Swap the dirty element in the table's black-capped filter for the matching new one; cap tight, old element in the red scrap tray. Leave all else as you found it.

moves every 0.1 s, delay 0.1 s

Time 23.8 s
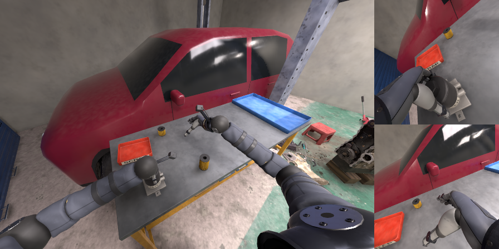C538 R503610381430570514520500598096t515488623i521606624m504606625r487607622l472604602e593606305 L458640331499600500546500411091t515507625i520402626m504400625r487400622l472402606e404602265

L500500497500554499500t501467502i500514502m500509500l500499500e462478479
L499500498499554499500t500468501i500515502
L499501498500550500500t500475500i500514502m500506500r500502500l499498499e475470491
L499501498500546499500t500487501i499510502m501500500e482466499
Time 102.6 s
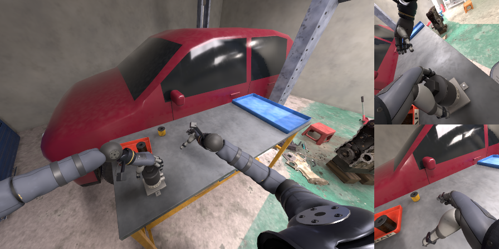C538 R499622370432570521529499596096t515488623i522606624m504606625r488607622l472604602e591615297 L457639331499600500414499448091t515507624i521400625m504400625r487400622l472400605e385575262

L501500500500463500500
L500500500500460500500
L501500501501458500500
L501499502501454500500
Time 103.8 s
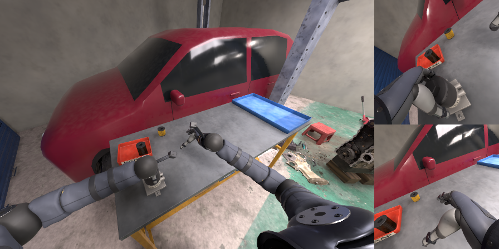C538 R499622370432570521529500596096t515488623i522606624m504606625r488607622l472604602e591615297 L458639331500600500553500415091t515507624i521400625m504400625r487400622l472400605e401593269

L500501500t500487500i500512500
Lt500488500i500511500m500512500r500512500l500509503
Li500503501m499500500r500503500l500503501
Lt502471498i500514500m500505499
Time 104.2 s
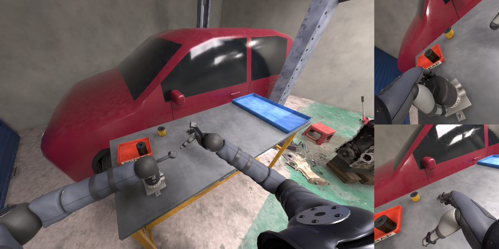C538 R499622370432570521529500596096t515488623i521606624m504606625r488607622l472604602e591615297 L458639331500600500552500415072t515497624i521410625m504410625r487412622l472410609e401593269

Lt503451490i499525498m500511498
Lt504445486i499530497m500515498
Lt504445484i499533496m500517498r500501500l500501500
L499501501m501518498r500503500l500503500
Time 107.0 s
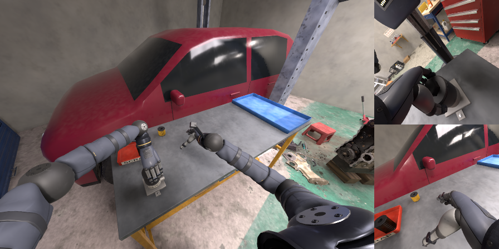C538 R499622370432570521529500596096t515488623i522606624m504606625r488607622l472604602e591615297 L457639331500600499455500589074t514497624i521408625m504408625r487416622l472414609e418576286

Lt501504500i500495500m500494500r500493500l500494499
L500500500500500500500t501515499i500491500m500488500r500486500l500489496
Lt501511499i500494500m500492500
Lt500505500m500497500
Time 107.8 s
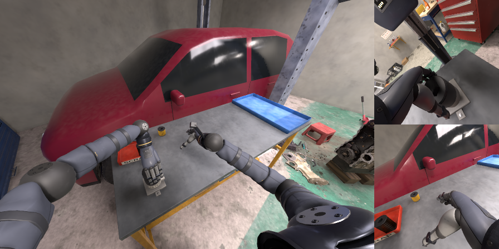C538 R499622370432570521529500596096t515488623i521606624m504606625r488607622l472604602e591615297 L457639331500600500456500590093t515507624i521400625m504399625r488400622l472402606e419575286

hold
hold
L499500500500494500500
L499500499500485500500
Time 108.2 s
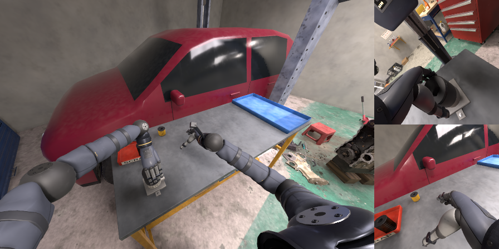C538 R499622370432570521529500596096t515488623i521606624m504606625r488607622l472604602e591615297 L457639331500600500455500589091t515506624i521400625m504400625r488400622l472402605e419575286

L500501499500470500500
L500500499500456500500e460504478
L499499499501450500500
L499499498501448500500
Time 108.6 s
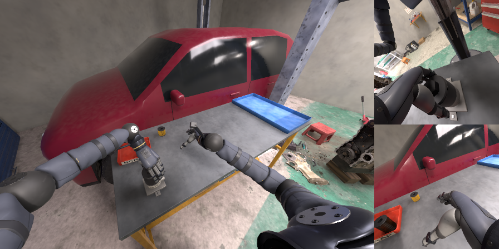C538 R499622370432570521529500596096t515488623i521606624m504606625r488607622l472604602e591615297 L457639331499600500417499556091t515506624i521400625m504400625r488400622l472402605e408577281

L501500498500448499500e459500468
L502499500501449499500
L502499500501455499500e472488476
L501499500501460499500e480482484
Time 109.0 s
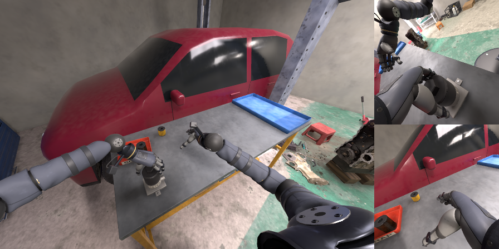C538 R499622370432570521529500596096t515488623i521606624m504606625r488607622l472604602e591615298 L457639331499600500401499484091t515506624i521400625m504400625r488400622l472402605e391577268

L500500500500463500500
L501500499500465500500
L502500499500467500500e494503492
L502500499500466499500e497527488
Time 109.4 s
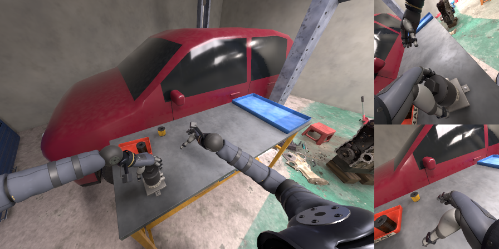C538 R499622370432570521529500596096t515488623i521606624m504606625r488607622l472604602e591615297 L458639331499600500424499435091t515506624i521400625m504400625r488400622l472402605e385569263

L501501500500460500500e503543488
L499500502501454500500
L500499502501451500500
L501499502501449501500
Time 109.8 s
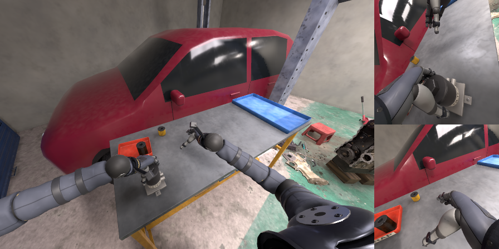C538 R499622370432570521529499596096t515488623i521606624m504606625r488607622l472604602e591615298 L458639331500600500475500403091t515506624i521400625m504400625r488400622l472402605e386583259

L501500502500448501500
L501500502500450501500e535515525
L500500501500467501500
hold
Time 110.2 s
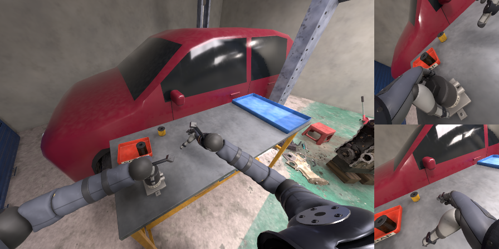C538 R499622370432570521529499596096t515488623i522606624m504606625r488607622l472604602e591615297 L458639331501600501545500411091t515506624i521400625m504400625r488400622l472402605e398593267

hold
Lt500496500i500504500m500503500r500502500l500503502
Lt500487500i500512500m500511500r500511500l500511504
L501501500i500512500m500512500
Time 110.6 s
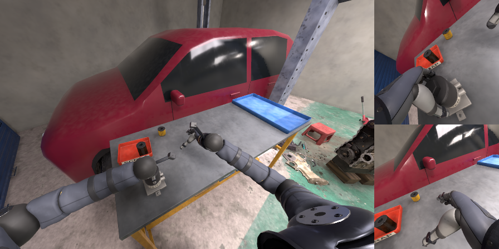C538 R499622370432570521529499596096t515488623i521606624m504606625r488607622l472604602e591615298 L458639331500600500550500413087t515504624i521402625m504401625r488401622l472403606e400593269

Lt500488500i500512500m500512500r500511500l500509502
Lt501493501i500503501m501500500r500505500l500501500
Lt502471498i499514500m501504499
Lt504451490i499524498m501510498
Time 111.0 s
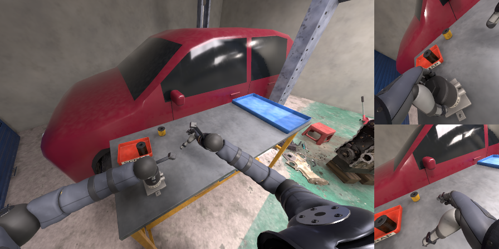C538 R499622370432570521529500596096t515488623i522606624m504606625r488607622l472604602e591615297 L458639331500600500549500413072t515497624i521410626m504410626r488413622l472413609e400593269

Lt505445485i499530497m500514498
Lt505446484i499533496m500517498
Lr500503500l500502500
L499501501500501500500m501518498
L499501501500509500500
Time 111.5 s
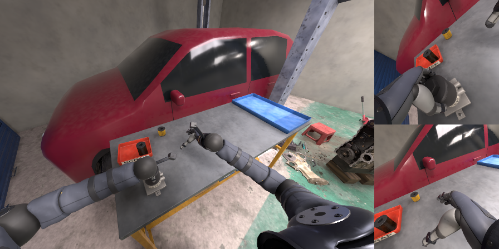C538 R499622370432570521529499596096t515488623i521606624m504606625r488607622l472604602e591615298 L458639331500600500549500413069t514493625i521409625m503409625r488414622l472412609e400593269

L499501501500521500500t505450486i499532496m501517498r500506499
L499501501500536500500t504454489i499528497m501515498e473484485
L499501500500548500500t504458491i499526498m501514499
L499501500499552500500t503461493i500525499m501513499r500502500
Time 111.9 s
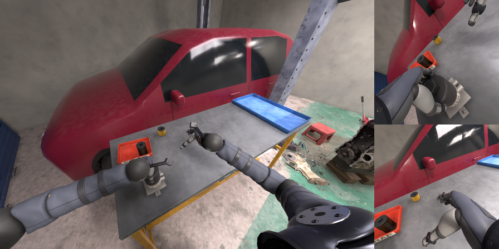C538 R499622370432570521529499596096t515488623i521606624m504606625r488607622l472604602e591615298 L458639331499600500521500402069t515494625i521409625m503409625r488416622l472414609e394590265

L500501499499552499500t502464494i500524499m501512499r500501500e478471488
L500501499500546499500t501465494i500523499
L500501499500539499500t502461492i499526498m501513499r500503500e494477502
L499501499499535500500t503455489i499529497m501515498r501504500
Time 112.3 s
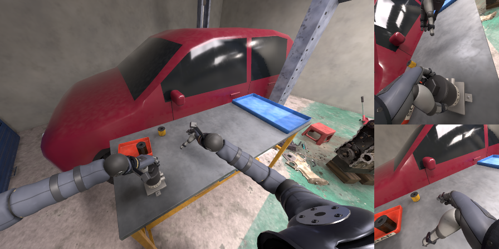C538 R499622370432570521529499596096t515488623i521606624m504606625r488607622l472604602e591615297 L458640331499600500449499414070t515494625i521409625m504409625r487416622l472414609e385579259

L499501500499534500500t504447485i499534496m501518498r501505500
L499501500500535500500t504447484r501504500
L499500499500536500500
L499500499499540500500t504449485i499533496e517506517
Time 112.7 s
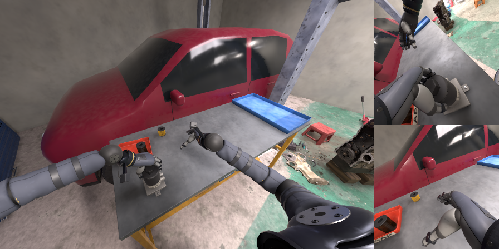C538 R499622370432570521529500596096t515488623i521606624m504606625r488607622l472604602e591615297 L457640331499600500413500450069t515493624i521409625m504409625r488416622l472414609e385575262

L500500500499545500500t504452487i499532496m500517498
L500500499500549500500t503456490i499527498m500515498
L499500499500552500500t503460492i499525499m501514499e537501531
L499500500500554501500t503463493i499524499m501513499r500503500
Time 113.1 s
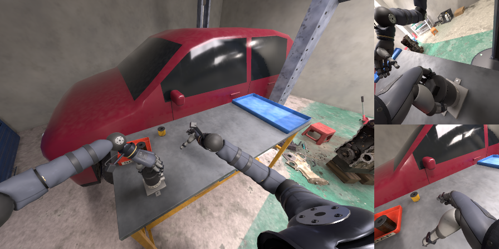C538 R499622370432570521529500596096t515488623i522606624m504606625r488607622l472604602e591615297 L457640331500600500401500513069t515493624i521409625m503409625r488416622l472414609e395578271

L499500500500554501500t503465494
L499500499500547500500t501482499i500512500m500506500r500502500e542494525
L499500499500537500500t499500500i500501500m499500500r501500500
L499499499500524501500t500501500i500498500m500498500r500498500l500498500
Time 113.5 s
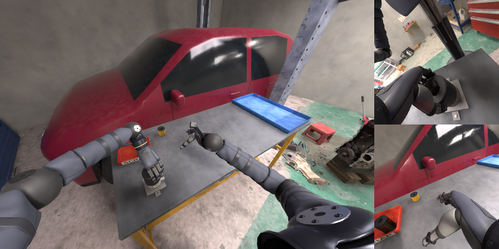C538 R499622370432570521529500596096t515488623i521606624m504606625r488607622l472604602e591615297 L457640331500600500438500578070t515494624i521409625m503409625r487416622l472414609e413577283

L499499499500510501500t500501500i500497500m500497500r500496500l501499500
Lt500502500i500496500m500496500r500495500l500496500
Lt500508499i500493500m500492500r500491500l500495499
L499500500500500500500t501515499i500489499m501488500r500487500l500490497
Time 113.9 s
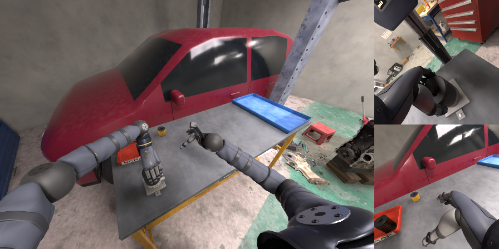C538 R499622370432570521529500596096t515488623i521606624m504606625r488607622l472604602e591615297 L457640331500600500456500590076t514497624i521406625m503406625r487413622l473411609e419576286

L500500500t501510500i500493500m501492500l500491496
Lt501503500i500499500m501498499
Li500505501m501504500
Lt500497501
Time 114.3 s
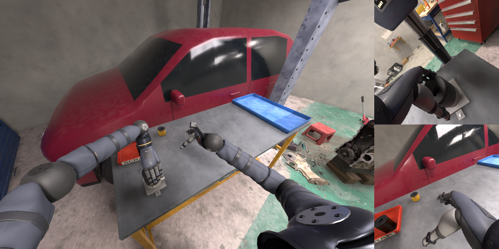C538 R499622370432570521529500596096t515488623i522606624m504606625r488607622l472604602e591615297 L457640331500600500456500590096t515509624i521397625m504396625r487400622l472401605e419576286

Li500499499
Li500497498m500501500
Li500497498
Li500497497
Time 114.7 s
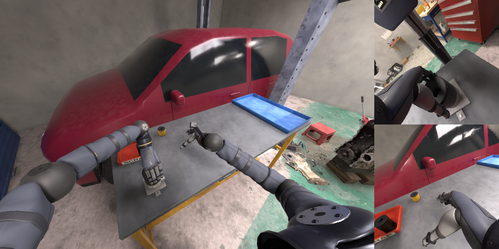C538 R499622370432570521529499596096t515488623i521606624m504606625r488607622l472604602e591615298 L457640331500600500456500590091t515507625i521401626m504400626r487400622l472400605e419576287

Li501496497
Li500498497
Li501500500
Li500502502
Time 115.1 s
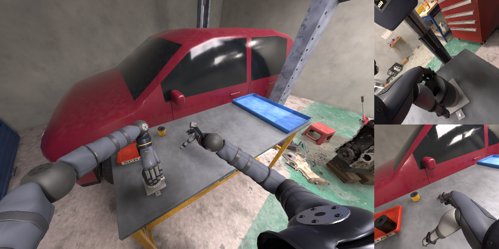C538 R499622370432570521529500596096t515488623i521606624m504606625r488607622l472604602e591615297 L457640331500600500456500590092t515506625i521398624m504400625r487400622l472400605e419576286

hold
hold
hold
hold
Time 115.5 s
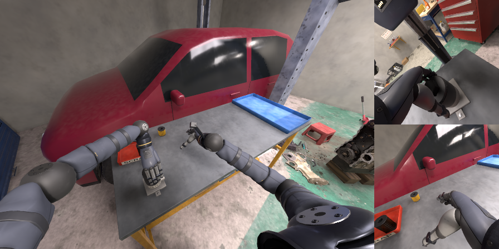C538 R499622370432570521529500596096t515488623i522606624m504606625r488607622l472604602e591615297 L457640331500600500456500590091t515506625i521400626m504400625r487400622l472400605e419576286

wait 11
L500500500500494500500
L500500499500485500500
L500500499500471500500e474502488
L499500499500457500500
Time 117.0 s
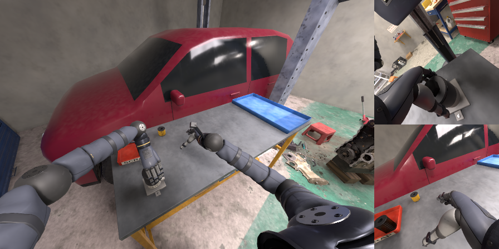C538 R499622370432570521529500596096t515488623i522606624m504606625r488607622l472604602e591615297 L457640331500600500442500581091t515506625i521400626m504400625r487400622l472400605e416576285

L499500499500450500500
L500500498501449500500e455503469
L501499499501449500500
L501499499501450499500e464494470
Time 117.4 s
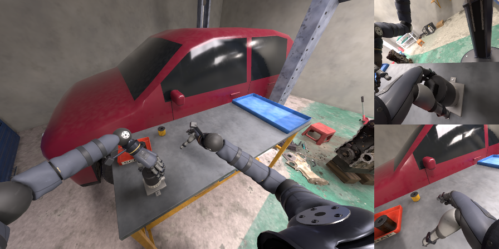C538 R499622370432570521529500596096t515488623i521606624m504606625r488607622l472604602e591615297 L457640331498600500402499522091t515506625i521400626m504400625r487400622l472400605e399578275

L501500499501454499500
L501499500501459499500
L501500500500463499500
L501500499500465500500
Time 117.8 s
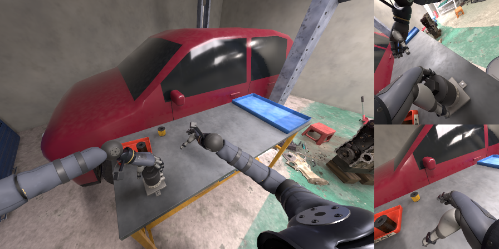C538 R499622370432570521529499596096t515488623i521606624m504606625r488607622l472604602e591615297 L457640331499600500413499452091t515506625i521400626m504400625r487400622l472400605e386573263

L502500499500466500500e494505491
L502499500500465500500e498530487
L501500500500459500500e506548486
L499500501501454500500e513544493
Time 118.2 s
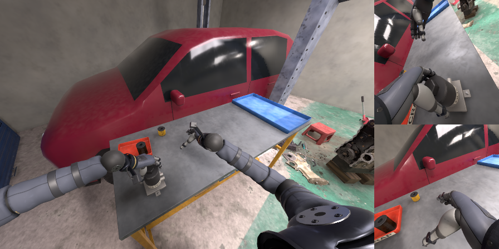C538 R499622370432570521529500596096t515488623i521606624m504606625r488607622l472604602e591615297 L458640330499600499443499418091t515506625i521400626m504400625r487400622l472400605e384577260

L499500502501451500500
L501500503500449501500
L501500502500449501500
L501500501500454501500e532513523
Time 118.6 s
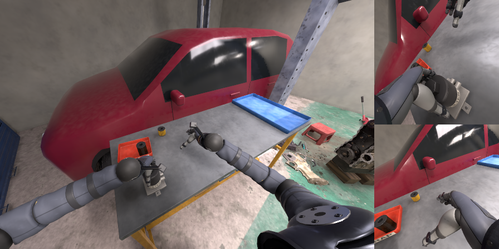C538 R499622370432570521529499596096t515488623i521606624m504606625r488607622l472604602e591615298 L458640331500600500513500401091t515506625i521400626m504400625r487400622l472400605e392593260

L500500500500472501500
L500500500500490501500
hold
Lt500497500i500505500m500505500r500504500l500501501
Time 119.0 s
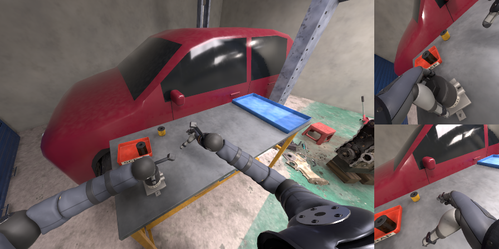C538 R499622370432570521529500596096t515488623i522606624m504606625r488607622l472604602e591615297 L458639331500600500546500411091t515506625i521400626m504400625r487400622l472400605e400597266

Lt500490500i500512500m500512500r500511500l500507503
L500501500t500490500m500512500r500511500l500508504
Lt500491500i500510500m500512500r500511500l500511503
Lt500498500i500499500m500500499r500505500l500505501
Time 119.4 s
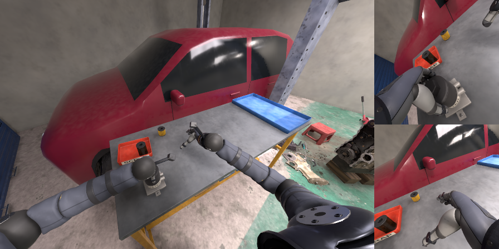C538 R499622370432570521529500596096t515488623i521606624m504606625r488607622l472604602e591615297 L458640331500600500546500411073t515498625i521409625m504410625r487410622l472408608e400597266

Lt501481500i499510500m500505499
Lt502459495i499521499m500510499
Lt504446488i499530497m500516498
Lt504448488i499530497
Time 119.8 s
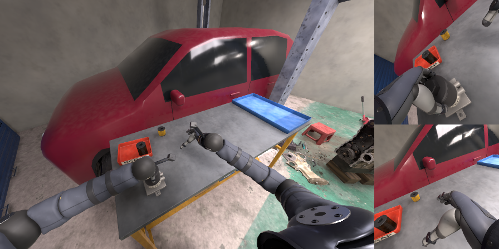C538 R499622370432570521529499596096t515488623i521606624m504606625r488607622l472604602e591615298 L458640331500600500546500411069t515494625i521409625m504410625r487414622l472412609e400597266

Lt504448486i499532496m501519497r500502500l500502500
L500501501500503500500
L499501501500517500500e487491494
L499501500500532500500
L499501500500545500500
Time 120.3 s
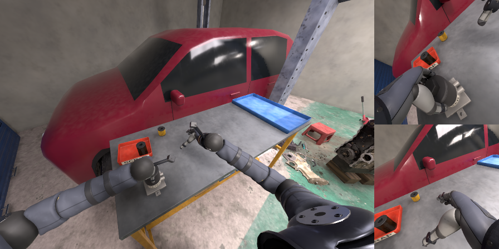C538 R499622370432570521529499596096t515488623i521606624m504606625r488607622l472604602e591615298 L458640331499600500536500407069t515494625i521409625m504410625r487415622l472414609e398595265

L499501500499551500500e470477482
L499501499499550499500e475470489
L500501499499546499500
L500501499499542499500e491473502
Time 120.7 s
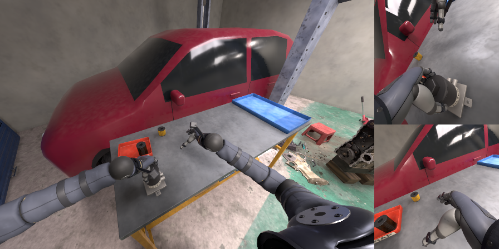C538 R499622370432570521529499596096t515488623i522606624m504606625r488607622l472604602e591615298 L458640331499600500468499405069t515493625i521409625m504409625r487415622l472414609e387586259

L500501499500538499500e496470508
L499500500500536500500i499534496r501507499e502476512
L499500500499536501500
L499500500499537500500
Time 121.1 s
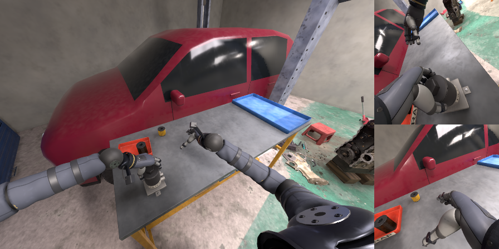C538 R499622370432570521529499596096t515488623i521606624m504606625r488607622l472604602e591615297 L458640331499600500421500439069t515493625i521409625m504409625r487416622l472414609e384574261

L499500499500539500500r500504500
L499500499500544500500
L499500499499550500500e532504529
L499500499500555501500
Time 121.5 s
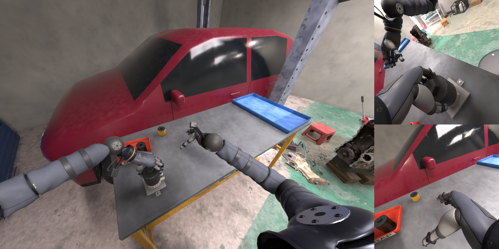C538 R499622370432570521529500596096t515488623i521606624m504606625r488607622l472604602e591615297 L457640331500600500400500493069t515493625i521409625m504409625r487417622l472414609e391579267

L499500500500556501500
L499500499500552500500e545494531
L499499499500544500500
L498499499500534501500t502449486r501501500
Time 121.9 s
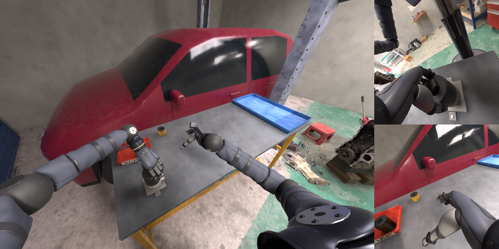C538 R499622370432570521529500596096t515488623i521606624m504606625r488607622l472604602e591615297 L457640331500600500426500567069t516494625i520409625m503410625r487417622l472414609e409578281

L498499498500523501500t500449486r501499500
L497499498500514501500t496449486r501497500
hold
Lt489450486i503534496r500505499
